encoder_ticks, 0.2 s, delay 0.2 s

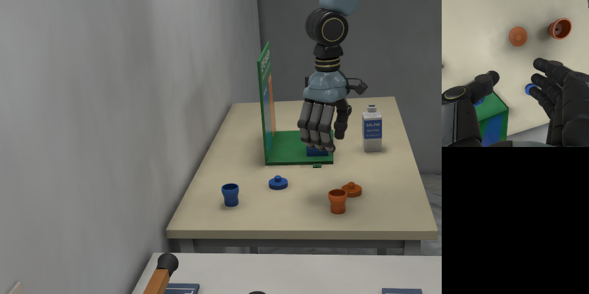R joints -13 49 15 103 -23 31 -34, 663 277 941, 0 0 -100, 21 98 0, 59, tips 0 -42 176, 30 39 178, 0 40 178, -30 40 178. Torso joints 659. Base. Camera 141 1547 1465, 52 -77 -36, -85 -52 -10
1895,2610,2219,3216,1785,2400,1657,59,0,-42,176,30,39,178,0,40,178,-30,40,178,659,0,0,2048

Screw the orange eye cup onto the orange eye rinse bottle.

1825,2640,2246,3207,1733,2392,1609,59,0,-42,176,30,39,178,0,40,178,-30,40,178,659,0,0,2048
